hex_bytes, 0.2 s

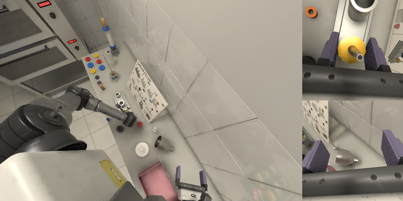R 174 617 -102, 16 35 92, 98 0 -18, 94. L -199 905 260, -35 76 54, 84 0 54, 47. Base. Head 45 69. Camera 1011, 0 93 36, 100 0 0

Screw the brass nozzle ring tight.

8008008008008008000007FA8117FD46C804C31911800800800800800
